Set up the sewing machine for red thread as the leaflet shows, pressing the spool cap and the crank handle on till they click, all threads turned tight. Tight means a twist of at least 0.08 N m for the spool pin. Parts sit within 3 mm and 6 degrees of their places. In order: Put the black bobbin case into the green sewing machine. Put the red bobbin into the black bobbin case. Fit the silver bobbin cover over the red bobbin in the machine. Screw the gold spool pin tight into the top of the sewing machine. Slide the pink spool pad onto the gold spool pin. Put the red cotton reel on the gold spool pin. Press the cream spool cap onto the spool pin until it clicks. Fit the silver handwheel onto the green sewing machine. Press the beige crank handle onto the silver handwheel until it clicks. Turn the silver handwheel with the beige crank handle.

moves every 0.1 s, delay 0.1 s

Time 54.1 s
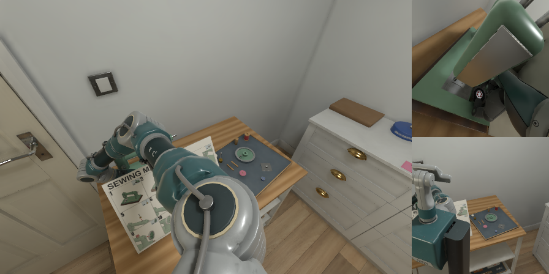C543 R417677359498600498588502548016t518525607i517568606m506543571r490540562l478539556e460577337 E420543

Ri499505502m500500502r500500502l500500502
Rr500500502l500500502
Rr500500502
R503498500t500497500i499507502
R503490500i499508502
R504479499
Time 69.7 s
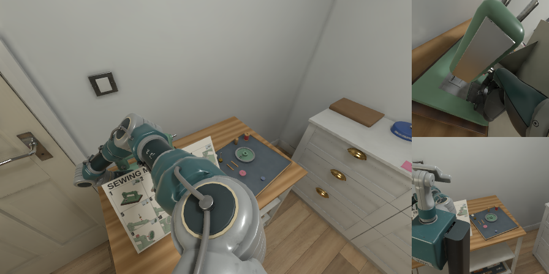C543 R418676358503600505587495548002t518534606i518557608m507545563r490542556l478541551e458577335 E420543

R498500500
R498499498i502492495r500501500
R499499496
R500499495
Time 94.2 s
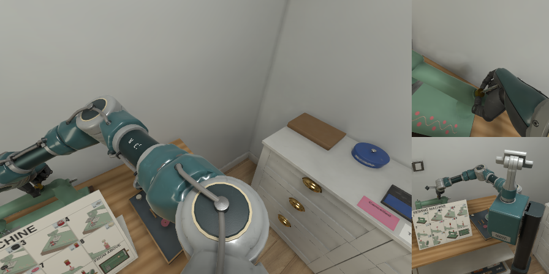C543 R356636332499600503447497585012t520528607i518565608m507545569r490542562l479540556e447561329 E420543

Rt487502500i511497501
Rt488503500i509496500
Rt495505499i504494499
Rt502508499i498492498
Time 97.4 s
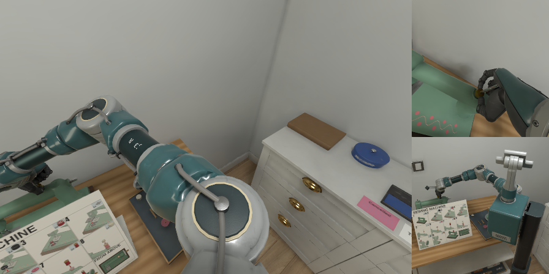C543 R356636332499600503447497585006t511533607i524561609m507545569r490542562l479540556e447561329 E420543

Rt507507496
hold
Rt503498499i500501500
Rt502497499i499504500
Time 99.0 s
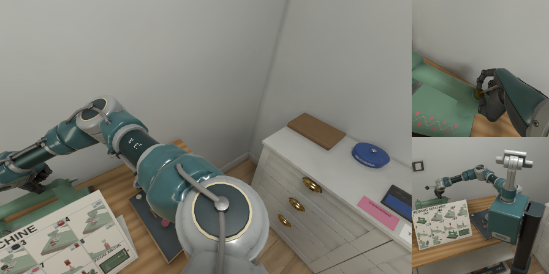C543 R356636332499600503447497585004t508533607i527559609m507545569r490542562l479540556e447561329 E420543

Rt508506497i494494496
Rt509506496i494494496
Rt508506496i495493496
Rt508507496
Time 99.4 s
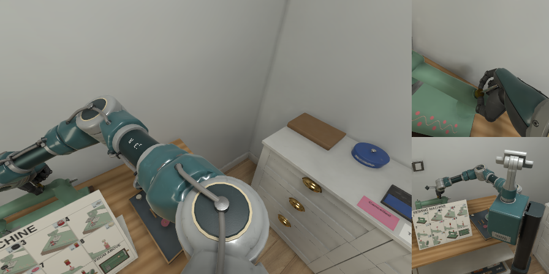C543 R356636332499600503447497585007t514532608i521562610m507545569r490542562l479540556e447561329 E420543

hold
Rt502499499i499500499
Rt502498499i499503500
Rt501497499i499504500
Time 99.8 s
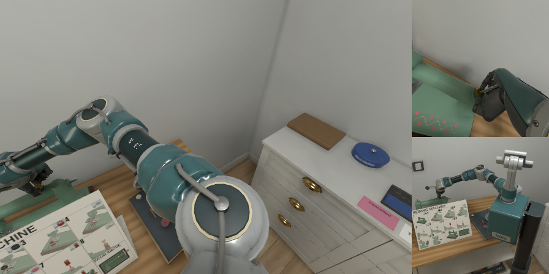C543 R356636332499600503447497585009t518530607i518563609m507545569r490542562l479540556e447561329 E420543

Rt498498500i502503500
Rt492500500i507501500
Rt488502500i511497500
Rt488503500i511496500
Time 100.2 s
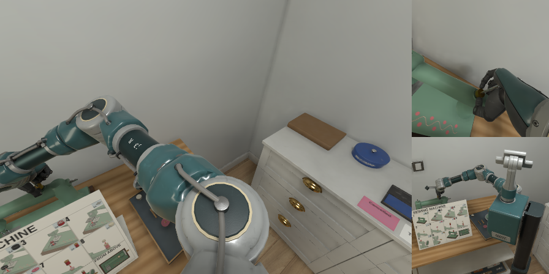C543 R356636331499600503447497585013t514528607i522566609m507545569r490542562l479540556e447561329 E420543

Rt494504500i506494499
Rt500507499i499493498
Rt506509498i495491497
Rt507507498i494492497
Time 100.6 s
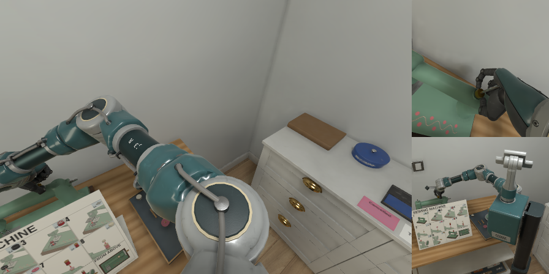C543 R356636331499600503447497585004t506534606i529559608m507545569r490542562l479540556e447561329 E420543

hold
Rt507505498
Rt507506497i495494496
Rt508506497i495494496
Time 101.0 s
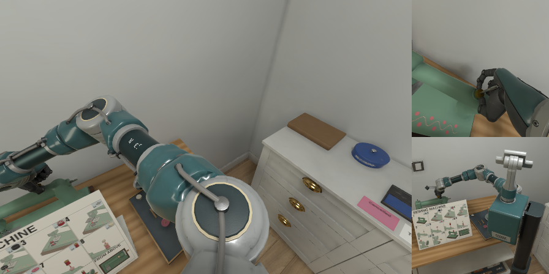C543 R356636332499600503447497585004t509533607i527560609m507545569r490542562l479540556e447561329 E420543

Rt508506496i494493496
Rt508506496i495493496
Rt508506496
R500500499t507507496
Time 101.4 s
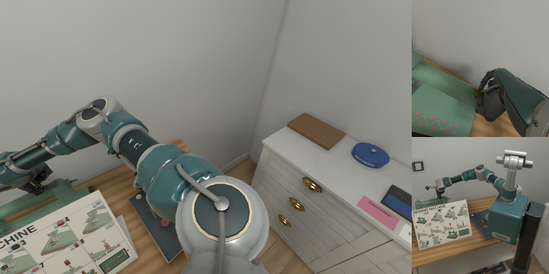C543 R356636332499600503447497585007t515532607i519562609m507545569r490542562l479540556e447561329 E420543

Rt503499499i499499499
Rt502498500i499502500
Rt502497500i499504500
Rt500498499i500503499
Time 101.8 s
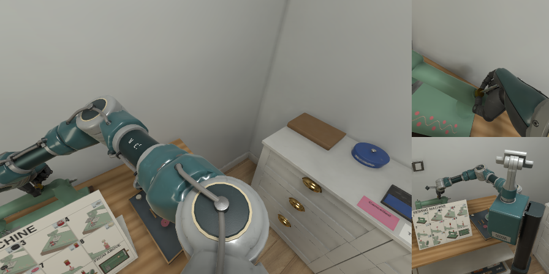C543 R356636332499600503447497585010t519529607i517564609m507545569r490542562l479540556e447561329 E420543

Rt495499499i505502499
Rt489501500i510499500
Rt487502500i512496500
Rt491503500i508495500
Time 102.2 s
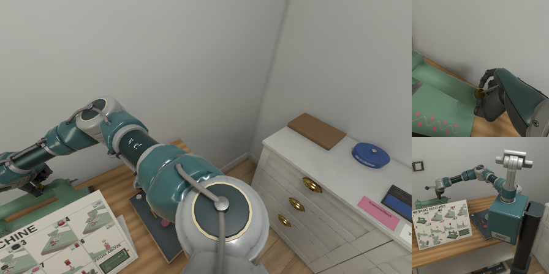C543 R356636331499600503447497585012t512528607i525566609m507545569r490542562l479540556e447561329 E420543

Rt498506499i502493499
Rt504509499i496491498
Rt506510498i494491497
Rt506506499
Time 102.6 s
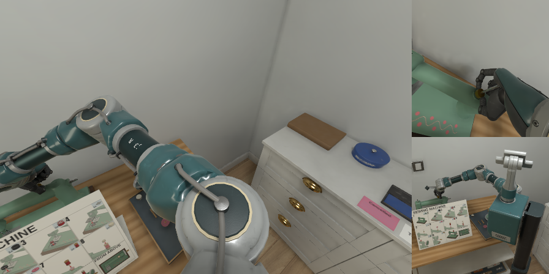C543 R356636331499600503447497585003t507534606i529558608m507545569r490542562l479540556e447561329 E420543

hold
Rt507505497i495494496
Rt508505497i495494496
Rt508506497i494494496
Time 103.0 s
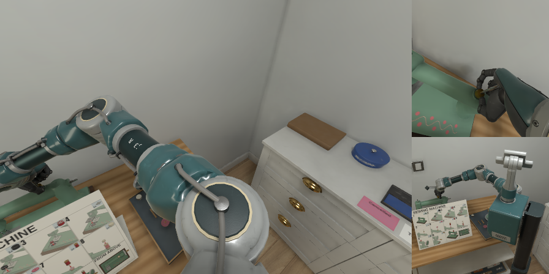C543 R356636331499600503447497585005t509533607i526560609m507545569r490542562l479540556e447561329 E420543

Rt509506496i495493496
Rt508506496i495492496
Rt507507496
hold
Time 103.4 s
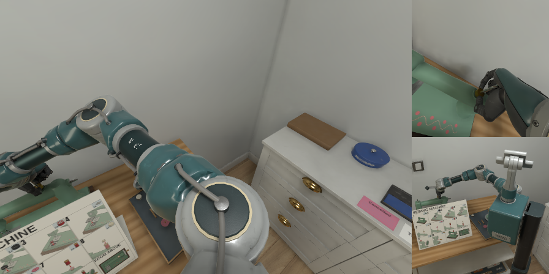C543 R356636332499600503447497585007t517531607i519562609m507545569r490542562l479540556e447561329 E420543

Rt502499499i500501499
Rt501497499i499504499
hold
Rt497498500i503503500
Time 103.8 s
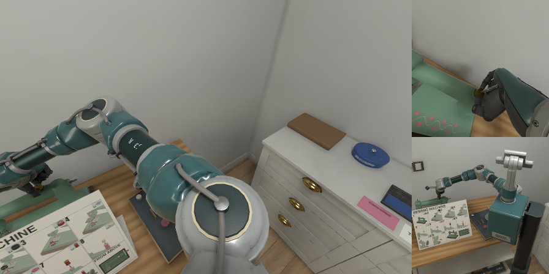C543 R356636332499600503447497585011t519529607i517565608m507545569r490542562l479540556e447561329 E420543

Rt491500500i508500500
Rt487502500i512497500
Rt488503500i510495500
Rt495505500i504494500
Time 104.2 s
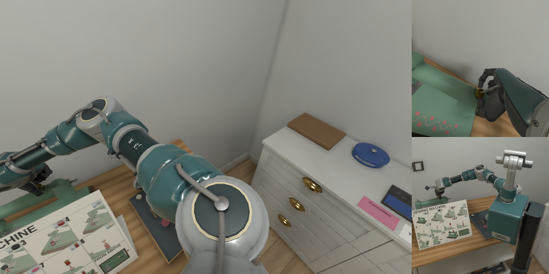C543 R356636331499600503447497585012t511528607i525565608m507545569r490542562l479540556e447561329 E420543

Rt502508499i498492498
Rt506510498i494491497
Rt507507498
hold
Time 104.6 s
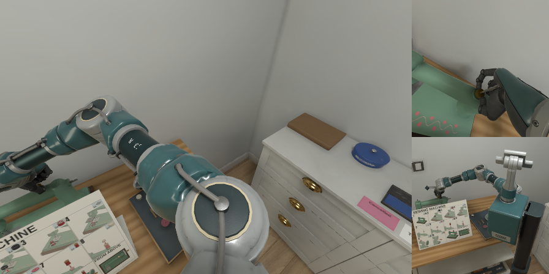C543 R356636331499600503447497585003t507534607i528559608m507545569r490542562l479540556e447561329 E420543

Rt507505498i496494497
Rt507505497i495494496
Rt508505497i495494496
R501500499t508506496i495494496
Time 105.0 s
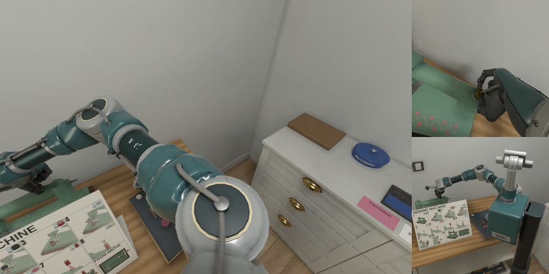C543 R356636331499600503447497585005t510533607i525561609m507545569r490542562l479540556e447561329 E420543

Rt508506496i495493496
Rt507506496
Rt506507496
Rt503499500i499499500
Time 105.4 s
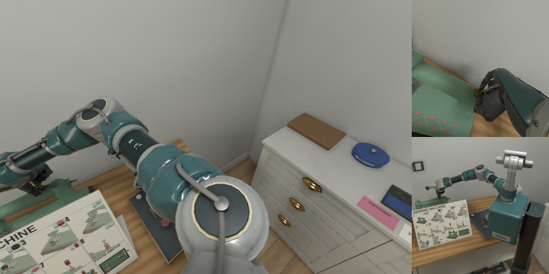C543 R356636332499600503447497585008t517531607i519562609m507545569r490542562l479540556e447561329 E420543

Rt502498500i499502500
Rt501497499i499504499
Rt499498499i501503499
Rt493499499i506501499
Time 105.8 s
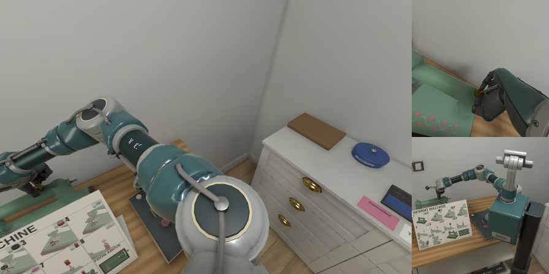C543 R356636332499600503447497585012t519528607i517565608m507545569r490542562l479540556e447561329 E420543

Rt488501500i510498500
Rt487503500i511496500
Rt492504500i506495500
Rt499506499i500493499
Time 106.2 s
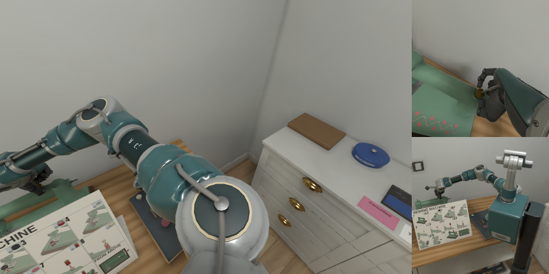C543 R356636332499600503447497585010t507530607i529563608m507545569r490542562l479540556e447561329 E420543

Rt505509499i496491498
Rt506509498i495491497
Rt507506498i496493497
hold
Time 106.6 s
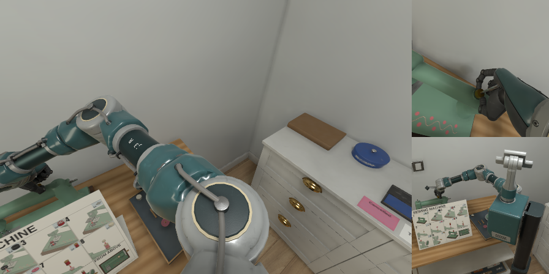C543 R356636332499600503447497585002t507534607i528558609m507545569r490542562l479540556e447561329 E420543

Rt507505497i495494496
Rt508505497i494495496
Rt509505497i494494496
Rt509505496i494493496
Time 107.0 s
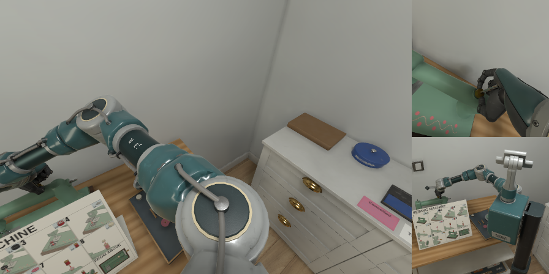C543 R356636331499600503447497585005t510533607i526560609m507545569r490542562l479540556e447561329 E420543

Rt508506496i495492496
Rt507506496
hold
Rt502498500i500501500
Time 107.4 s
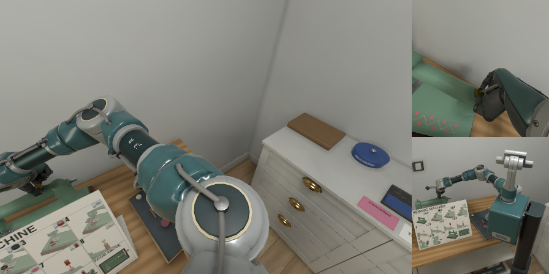C543 R356636332499600503447497585008t518531607i518562609m507545569r490542562l479540556e447561329 E420543

Rt502497500i500504500
Rt500497499
Rt496499499i504502499
Rt490500500i509499500
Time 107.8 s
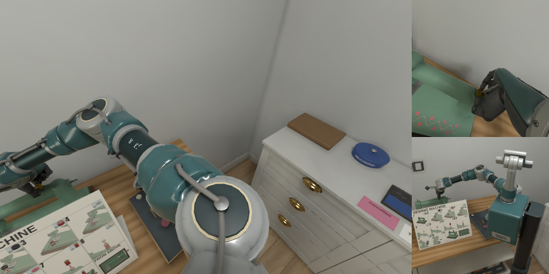C543 R356636331499600503447497585013t519528607i518566609m507545569r490542562l479540556e447561329 E420543

Rt487502500i511497500
Rt490503500i509495500
Rt497505499i503494499
Rt503508499i497492498
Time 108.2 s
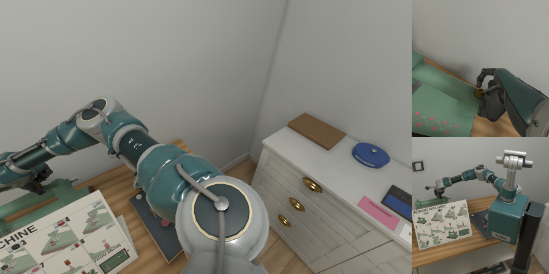C543 R356636332499600503447497585009t506530607i530562609m507545569r490542562l479540556e447561329 E420543

Rt506510498i494491497
Rt506507499
Rt506506498
Rt507505497i496494496
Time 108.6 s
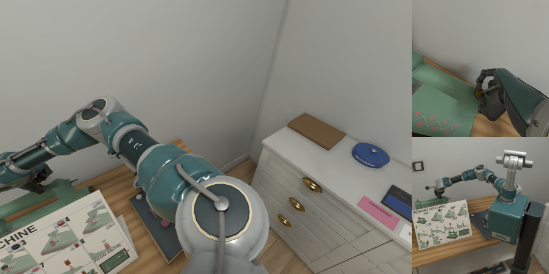C543 R356636332499600503447497585003t508534607i528559609m507545569r490542562l479540556e447561329 E420543

Rt507505497i495494496
Rt508505497i494494496
Rt508505497i494494496
Rt508506496i495493496
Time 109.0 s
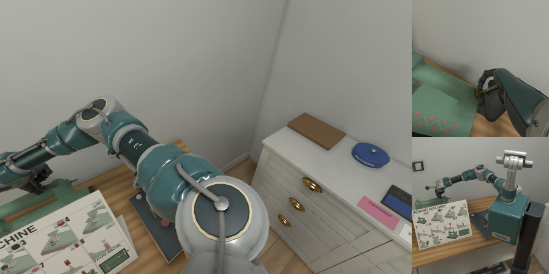C543 R356636331499600503447497585006t512533607i523562609m507545569r490542562l479540556e447561329 E420543

Rt507506496
Rt506507496
Rt503498499i499500499
Rt502497499i499503499
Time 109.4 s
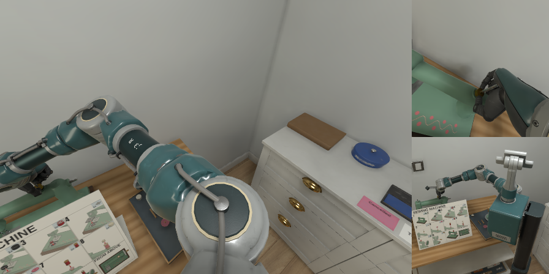C543 R356636332499600503447497585008t518531607i518562609m507545569r490542562l479540556e447561329 E420543

Ri499504500
Rt498498500i502503500
Rt492500500i507501500
Rt488502500i511497500
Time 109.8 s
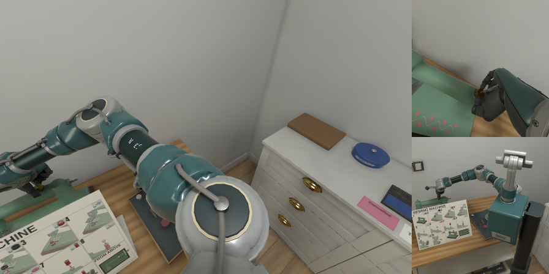C543 R356636332499600503447497585013t519528606i518566609m507545569r490542562l479540556e447561329 E420543

Rt488503500i511496500
Rt493504500i505494500
Rt500507499i499493498
Rt505509498i495491497
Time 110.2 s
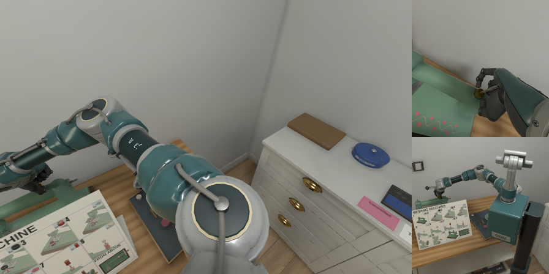C543 R356636332499600503447497585007t505531607i530561609m507545569r490542562l479540556e447561329 E420543

Rt507507499i495492497
hold
Rt507505498i495494497
Rt507505497
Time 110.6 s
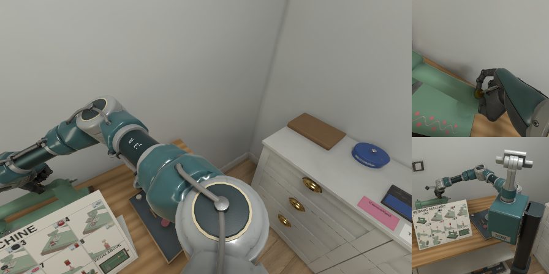C543 R356636332499600503447497585003t508534607i528559609m507545569r490542562l479540556e447561329 E420543

Rt508505497i495494496
Rt509505496i495494496
Rt509506496i495493496
Rt508506496i495492496
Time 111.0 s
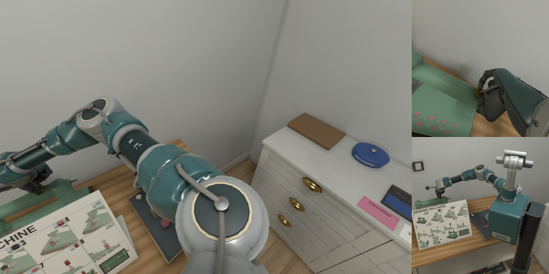C543 R356636332499600503447497585006t513533607i522562609m507545569r490542562l479540556e447561329 E420543

Rt507506496i498492496
Rt504498499i499499499
Rt503498499i500502499
Rt502497499i500504499
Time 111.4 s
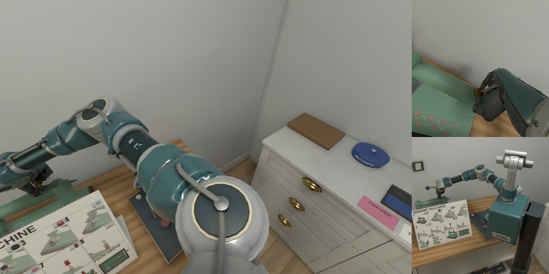C543 R356636332499600503447497585009t518530607i518563609m507545569r490542562l479540556e447561329 E420543

Rt500498500
R501499499t494499500i504502500
Rt489501500i510499500
Rt487502500i512496500
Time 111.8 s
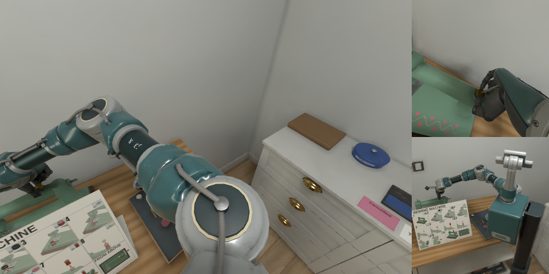C543 R356636331499600503447497585013t516528607i520566608m507545569r490542562l479540556e447561329 E420543

Rt491503500i508495500
Rt497506499i501493499
Rt504509499i496491498
Rt506510498i494490497
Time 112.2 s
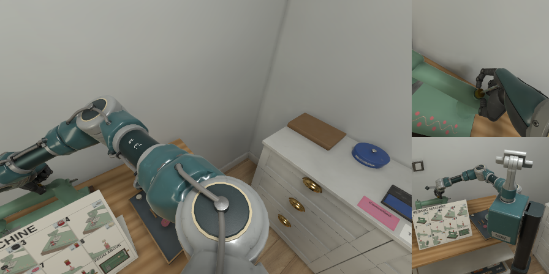C543 R356636332499600503447497585005t506533606i529560608m507545569r490542562l479540556e447561329 E420543

Rt507506499i496493498
Ri496494497
Rt507505497i495494496
Rt507505497
